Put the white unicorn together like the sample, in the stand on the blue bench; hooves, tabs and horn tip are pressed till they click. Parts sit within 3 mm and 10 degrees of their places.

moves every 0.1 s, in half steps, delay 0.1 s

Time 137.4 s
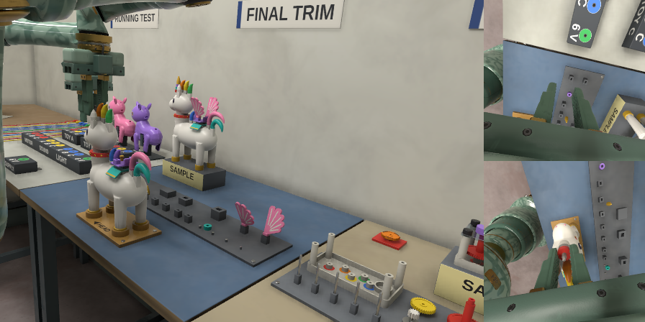C515 R425535446500600499566500575017e481470400 L402545499500600500568500573025e330491487

hold
R500502498
hold
R500502498500502500514
hold
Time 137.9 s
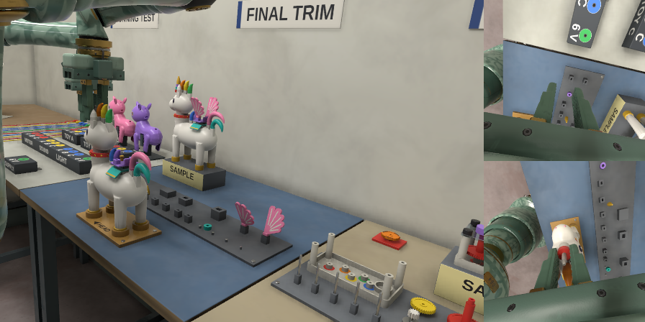C515 R425537446501600499566500575031e481471400 L402545499500600500568500573025e330491487

hold
hold
R500494498
R500474500
R500454500
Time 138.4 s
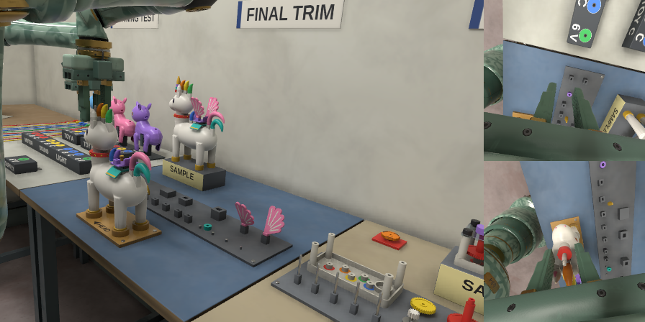C515 R425535446500600499566500575031e481469399 L402545499500600500568500573025e330491487

R507446497
R519448494500498500497
R549466489500492500500
R576484483500488500500
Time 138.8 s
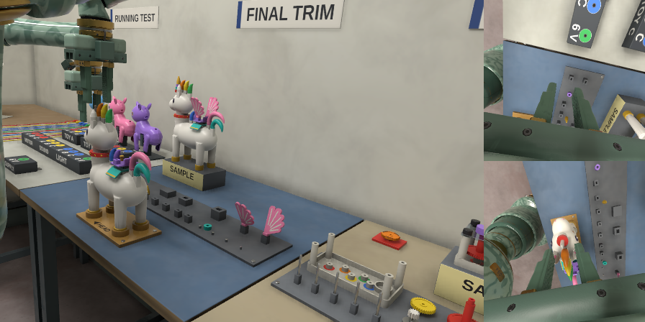C515 R428525445500600500565500576028e484463395 L402545499500600500568500573025e330491487

R590508479500486500500
R588532479500486500500
R580554481498488500500
R570568484498490500500e543546467
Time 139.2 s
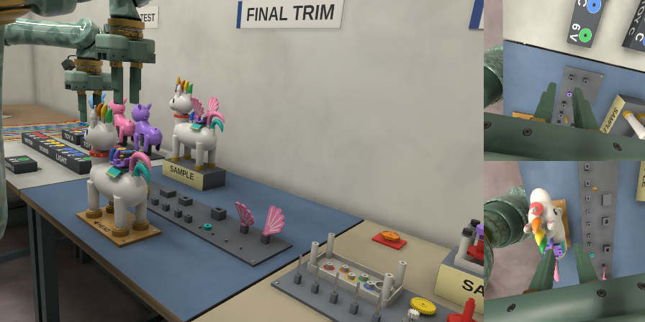C515 R449531441500600499557501582028e496466385 L402545499500600500568500573025e330491487

R564578486500490500500
R564580484502490500500
R562578484500490498500
R562578484500490498500
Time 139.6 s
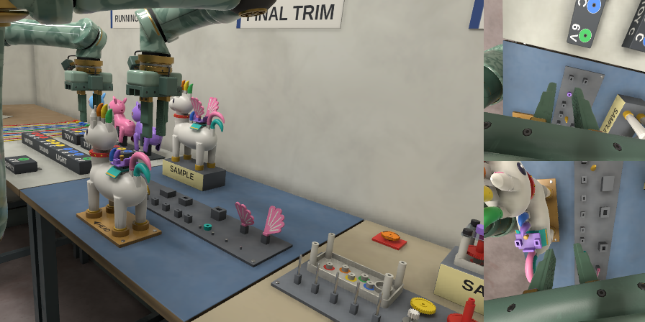C515 R462546438500600499551501586028e504476379 L402545499500600500568500573025e330491487

R562580486500490500500
R562580486500492500500
R564578486502492500500
R562576486502490500500
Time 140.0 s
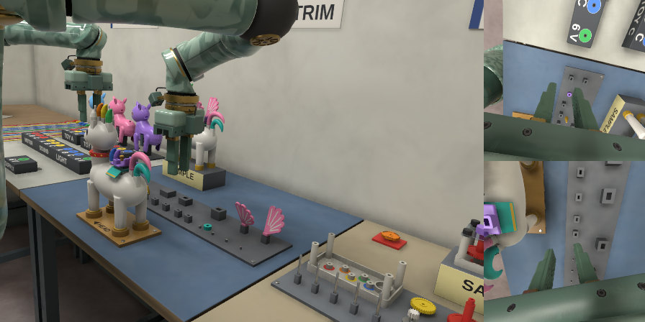C515 R476564435500600499544501590028e508486373 L402545499500600500568500573025e330491487

R559576487500490500500
R553572488500492500500
R537558491502494500500
R519540494
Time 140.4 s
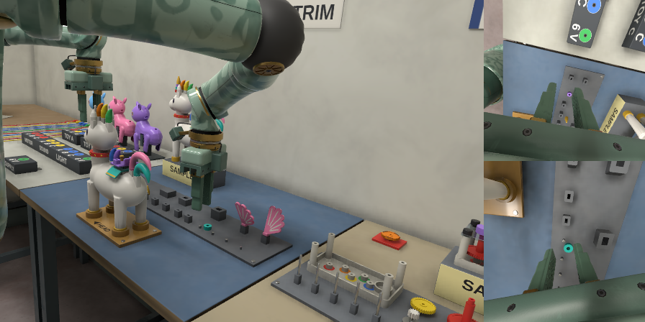C515 R489581432499600499538501593028e509494369 L402545499500600500568500573025e330491487

R508520498
hold
hold
hold
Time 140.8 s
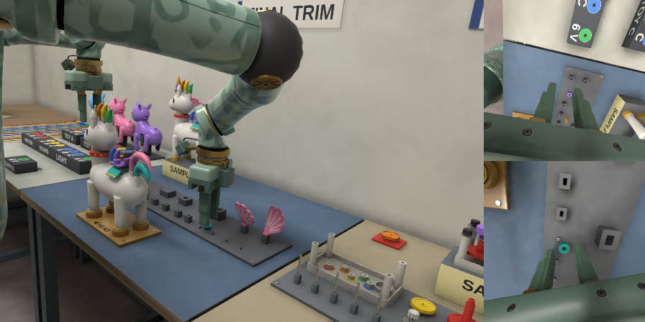C515 R490584432500600500538500593028e509496369 L402545499500600500568500573025e330491487

R498508498
R500518498
R500520498
R500516500
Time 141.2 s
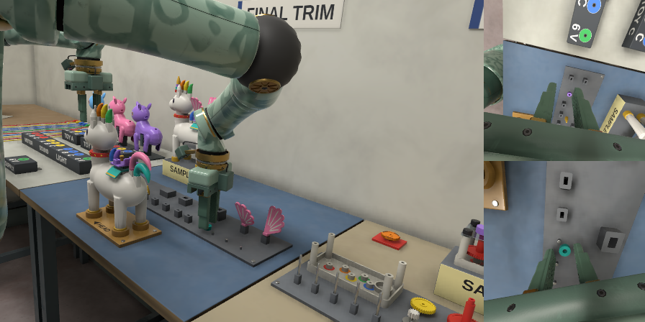C515 R490588432500600500538500593028e508498369 L402545499500600500568500573025e330491487

hold
hold
R498498500500500498471
hold
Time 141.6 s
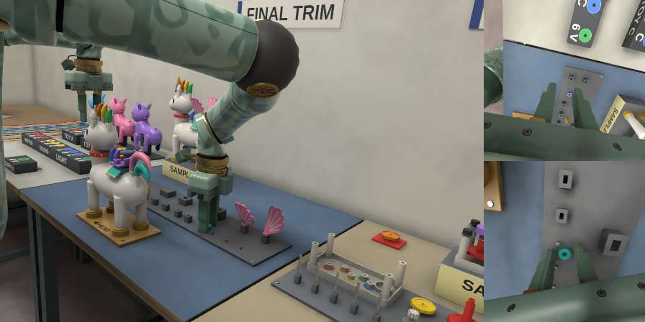C515 R490588432500600500538500593015e508498370 L402545499500600500568500573025e330491487

R500500498500500500500
hold
R500496498
R498476500
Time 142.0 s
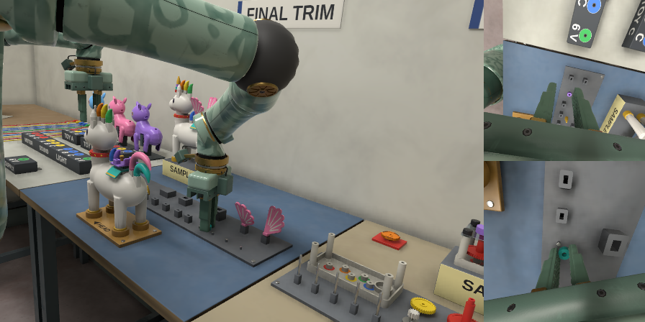C515 R490588431500600500538500593015e508498370 L402545499500600500568500573025e330491487

R492452502
R474434505500504500500
R457422508500508500500
R445418513498508500500
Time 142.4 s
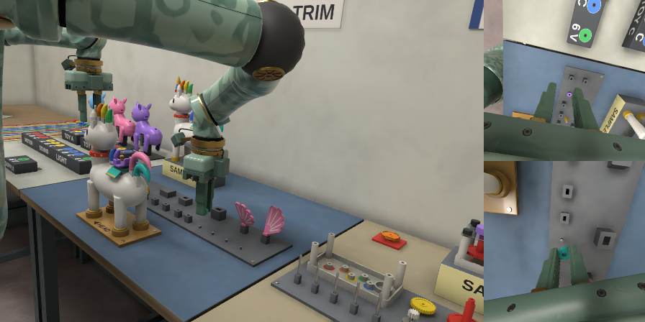C515 R485575433500600500540500591015e509490370 L402545499500600500568500573025e330491487

R439422512498508500500
R435422513500510500500
R435422513500510500500
R436422514498508500500
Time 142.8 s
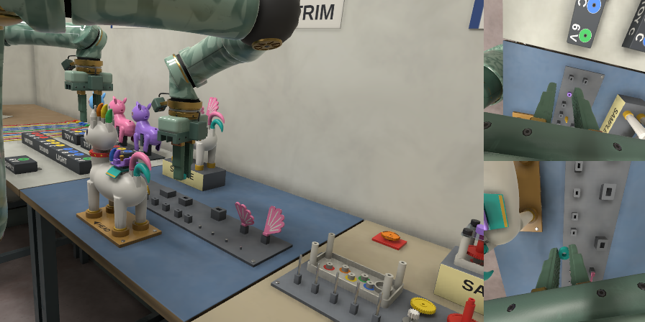C515 R469556436501600500548500588015e506481375 L402545499500600500568500573025e330491487

R436422514498508500500
R438424514500510500500
R437424512500510500500
R437422512500510500500
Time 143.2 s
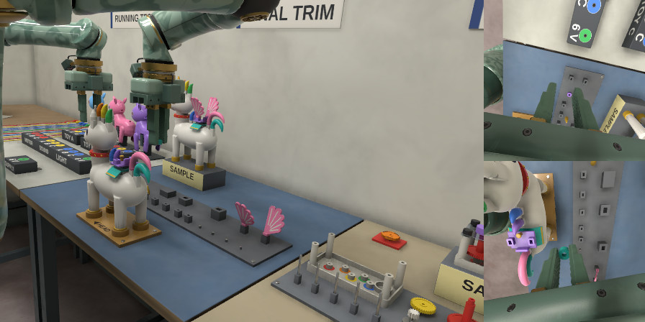C515 R457541439501600499553500585015e500472382 L402545499500600500568500573025e330491487

R437424512500510502500
R441432513500508502500
R443442513500508500500
R443462511500508500500
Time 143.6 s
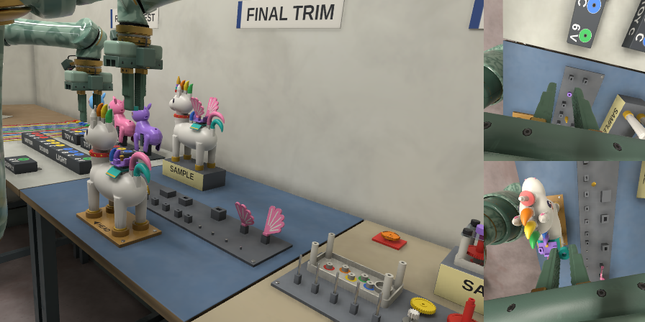C515 R444526442500600499559500581015e493464388 L402545499500600500568500573025e330491487

R439480512500508500500
R429494514500510500500
R428504516500512500500
R445514511500510500500
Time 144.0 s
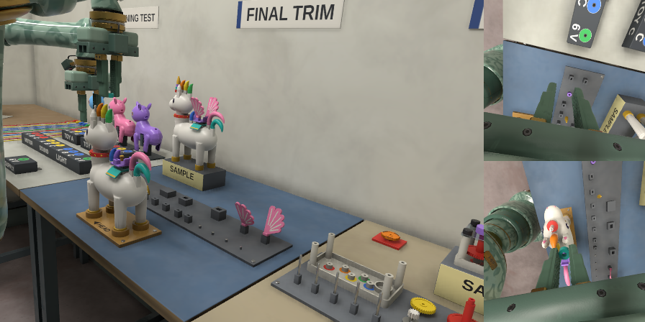C515 R429524445501600499565500576015e483463396 L402545499500600500568500573025e330491487

R469520506
R488514502
hold
R500500498
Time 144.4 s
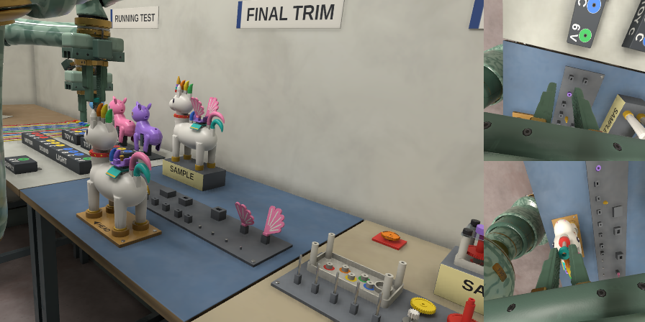C515 R425527446501600499566500575015e480465399 L402545499500600500568500573025e330491487

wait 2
R500504500
R500508500
R500514498
R500516498
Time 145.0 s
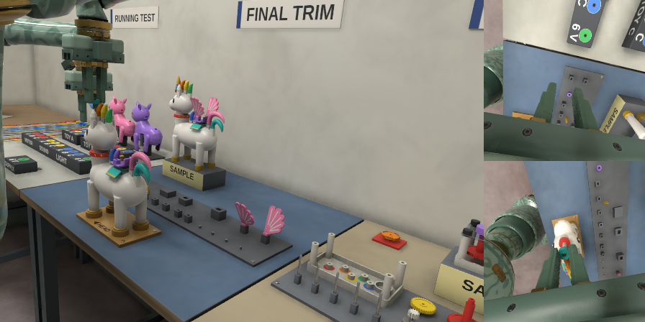C515 R425528446501600499566501575015e480466399 L402545499500600500568500573025e330491487

R500510498
hold
hold
R500508500
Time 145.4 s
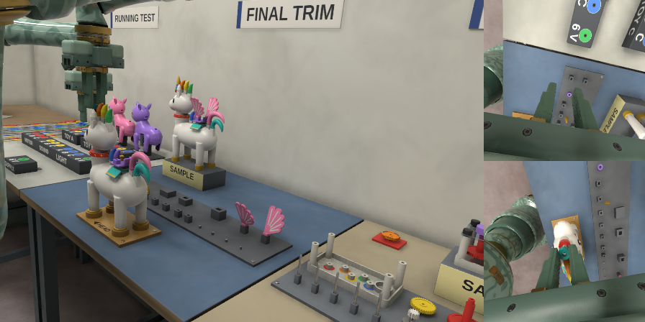C515 R425530446501600499566500575015e480467399 L402545499500600500568500573025e330491487

R500518500
R500522498
R500518500
R500510500
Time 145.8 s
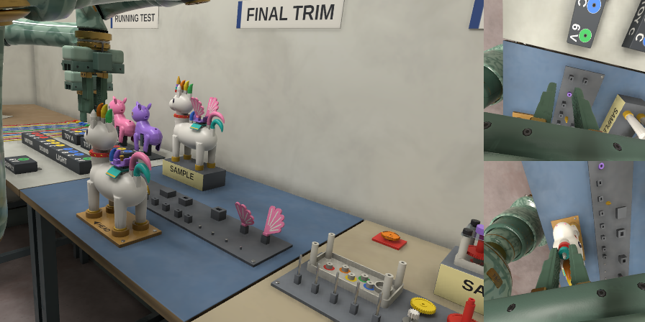C515 R425534446501600499566500575015e481469400 L402545499500600500568500573025e330491487

hold
R500502498
hold
R500502498500500500514 L502502500
L513518495
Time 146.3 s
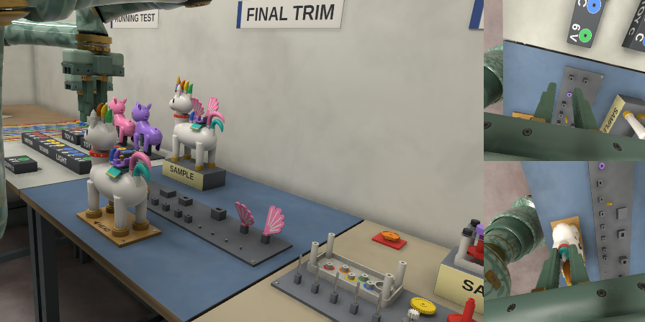C515 R425535446501600499566500575029e481469400 L402546499500600500568500573025e330492487

R500498498 L528536488
R502476500 L543558481
R504454497500500500493 L553572480
R515448495502500500500 L559580476
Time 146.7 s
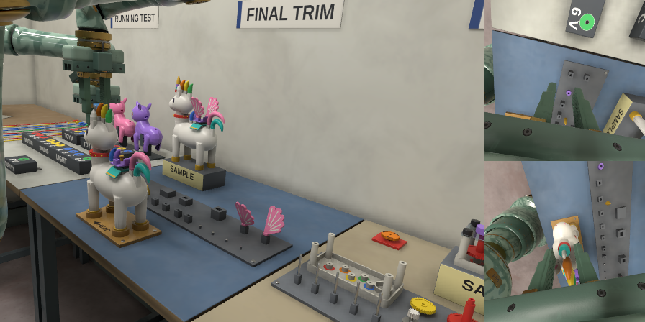C515 R426530446501600499566500575022e481466399 L411557496500600500568500573025e339498487

R535454491506500497500 L561584476
R563472488509500492500 L559584478502500500500
R581488484510500490500 L553578480
R579506485509500492500 L538564485
